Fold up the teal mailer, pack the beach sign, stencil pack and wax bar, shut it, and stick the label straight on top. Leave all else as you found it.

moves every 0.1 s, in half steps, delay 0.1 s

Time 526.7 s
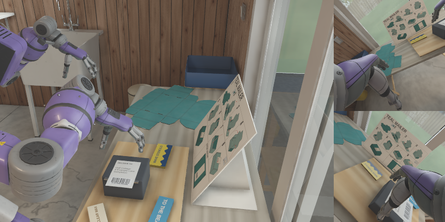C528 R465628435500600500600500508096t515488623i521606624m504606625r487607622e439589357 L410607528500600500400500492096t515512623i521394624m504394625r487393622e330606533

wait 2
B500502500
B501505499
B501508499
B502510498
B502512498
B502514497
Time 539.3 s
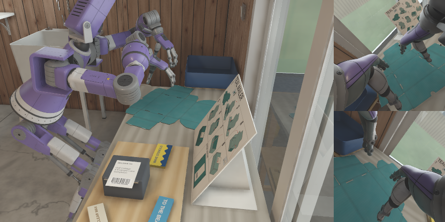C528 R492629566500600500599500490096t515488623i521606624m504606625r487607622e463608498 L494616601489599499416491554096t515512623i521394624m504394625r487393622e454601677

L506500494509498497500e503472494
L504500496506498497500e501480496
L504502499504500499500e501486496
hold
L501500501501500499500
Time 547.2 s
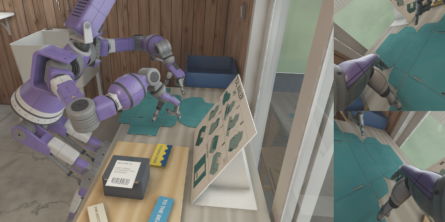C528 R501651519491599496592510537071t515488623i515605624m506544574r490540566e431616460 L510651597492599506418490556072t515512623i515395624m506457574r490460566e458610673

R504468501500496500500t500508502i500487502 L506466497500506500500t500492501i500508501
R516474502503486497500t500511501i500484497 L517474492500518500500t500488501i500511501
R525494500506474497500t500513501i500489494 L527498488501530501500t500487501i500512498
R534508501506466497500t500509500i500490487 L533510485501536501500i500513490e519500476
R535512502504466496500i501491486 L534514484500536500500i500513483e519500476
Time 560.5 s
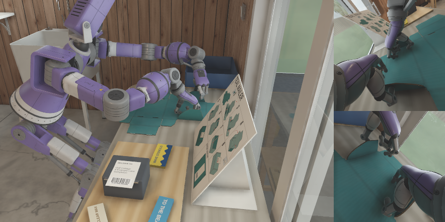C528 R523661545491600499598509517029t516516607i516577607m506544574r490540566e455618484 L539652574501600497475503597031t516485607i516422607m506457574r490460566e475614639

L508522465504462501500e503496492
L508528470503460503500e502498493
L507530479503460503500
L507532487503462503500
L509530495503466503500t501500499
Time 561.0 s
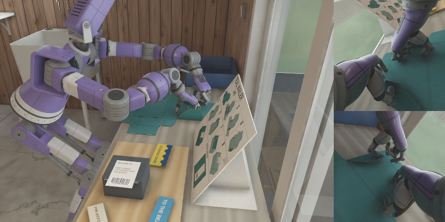C528 R523661545491600499598509517029t516516607i516577607m506544574r490540566e455618484 L540657565499600501443499582029t515484607i516422607m506457574r490460566e476612637

Ri499512506 L507520499503476503500
L506510500t501500500
Lt501501500
hold
R494532503 L503502503500502500500t501497500i500503500
R494516503 L498486513500508497500t501492500i501508500
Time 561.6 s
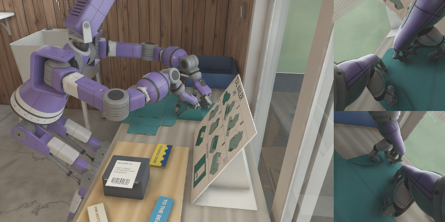C528 R523661545491600499598509517030t516516607i516577607m506544574r490540566e455618484 L541660565497600502430496571029t516483607i516422607m506457574r490460566e476613636

R493496504 L497468525500518494500t501489500i501512500
R479478507497494508500 L495452535500528492500t500499500i500501500
R462466506497492506500i499508503 L492450535500534489500t500494498i501505498m500500498r500500498
R439468506499488504500i500499499e486482474 L491458531502538490500t501488495i502511494m500500497r500500497
R421480507500484503500i501491496e479490467 L491472522502540490500t502485495i503514494m500500497r500500497
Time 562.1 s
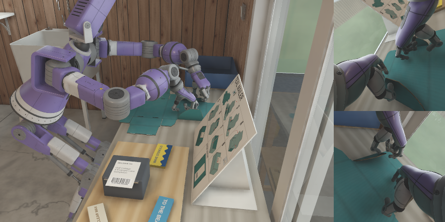C528 R519657546487599498597513520035t516516607i515588612m506544574r490540566e455616483 L540652571504600503443500582017t517475606i517430607m506457574r490460565e475610643

R414492508500482503500i501491496e475498466 L493482518503540492500t502487496i502511496m500500497r500500497
R414496508500484503500e475500468 L494484517504538490500t501491498i501508499m500500497r500500497
R415496510499484501500i500498499e477498470 L495482518504538490500t499510505i498492506m500500502r500500504
R412496510499482501500e478500474 L494484520504538490500t499513505i498489506m500501504
R414494508501482501500e478498477 L495486518503540492500i498491504
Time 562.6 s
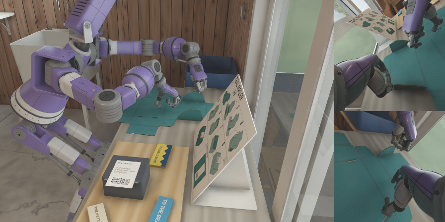C528 R498654548487599495593514533030t516516607i516579608m506544574r490540566e448615474 L539646576514599502475501597000t518460603i519444604m506457570r490460562e474609646

R416498508501484501500e478500477 L495490518503540492500m500500502
R429516507500486503500e482510484 L494504514502538490500m500499501
R445534506500490503500e483518488 L493516513500536489500
R469540502 L494528508502522493500
R487534501500498500500 L499530504500508497500
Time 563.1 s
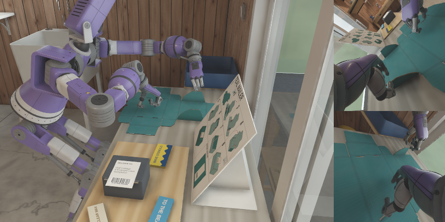C528 R478656550488599494588514545030t516516607i516578608m506544574r490540566e443616469 L537645580523597498509500600010t517471606i517435608m506457574r490460566e473610647

R493528498 L500532500500502500500
R493524496 L500524500
Ri500500501 L501514499
R493516496
L501502499
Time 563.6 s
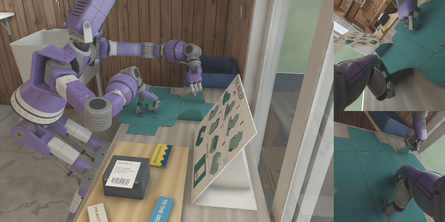C528 R477661550489599495588512546030t516516607i516579605m506544574r490540566e441619468 L537651580524597497513500599011t517471606i517435608m506457574r490460566e473614647

Ri500499503
R494516497i500498504 Lt500497500i500503500
R496516499 L500502497t500495500i501505500
R500516500 L500502494i501505500
Ri500499505 L500502494i501505500
Ri499500505 Lt500498500i500505500
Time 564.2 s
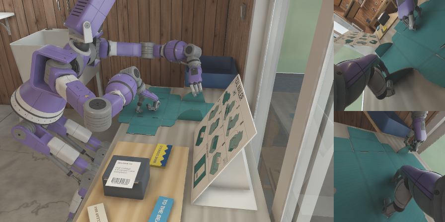C528 R477661550490599495588511546029t516516607i516577606m506544574r490540566e441620468 L537652580524597497513500599004t517467606i518439608m506457574r490460566e473614646

Li500505500
Ri499502504 Lt500498500i500505500
Ri499503504 Lt500497500i501505500
Lt500497500
Ri499504505 Lt500497500
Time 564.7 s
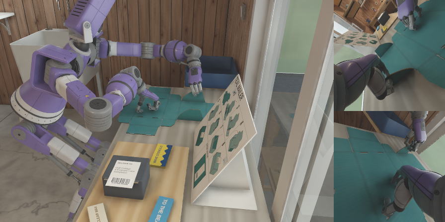C528 R477661550490599495588511546029t516516607i516576607m506544574r490540566e441619468 L537652579524597497513500599000t517464607i519447608m506457574r490460566e473614646

Lt501496497i501505496m500500499r500500499
Ri499505505 Lt501491494i502510493m500500497r500500497
L500500500t502487491i503514490
Ri499506505 L497490500m500500497r500500497
L491476503500500497500t502486491i503515490m500500497r500500497
